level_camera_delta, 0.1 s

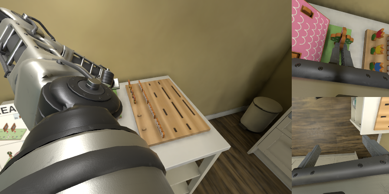R 305 173 113, 0 100 0, -44 0 90, 110. L -210 439 611, -19 74 65, 96 0 28, 7. Base. Head 64 39. Camera 520, 0 63 78, 100 0 0

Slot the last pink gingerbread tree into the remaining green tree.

R500500500 L499501500500500500493 B500500500
